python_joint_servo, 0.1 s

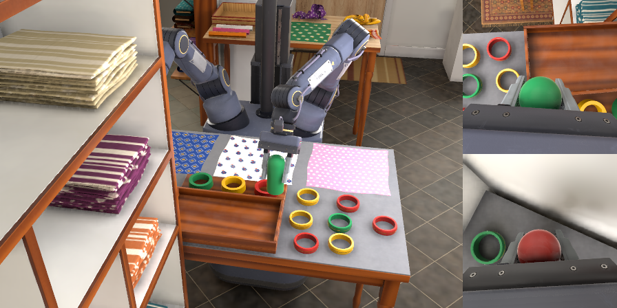R joints -4 43 -24 70 -34 48 66, 625 -424 58, 25 -44 -87, -87 -50 0, 48. L joints -4 34 19 84 -47 47 32, 614 112 137, 49 -7 -87, -15 -99 -1, 49. Torso joints 400. Base. Camera 1716 233 940, -82 -18 -55, -20 98 -2
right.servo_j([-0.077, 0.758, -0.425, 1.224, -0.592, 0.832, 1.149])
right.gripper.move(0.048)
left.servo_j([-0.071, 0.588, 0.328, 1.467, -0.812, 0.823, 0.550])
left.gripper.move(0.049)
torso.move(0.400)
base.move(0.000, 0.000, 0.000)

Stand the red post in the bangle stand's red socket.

right.gripper.move(0.038)
left.servo_j([-0.148, 0.606, 0.336, 1.487, -0.826, 0.825, 0.583])
left.gripper.move(0.039)
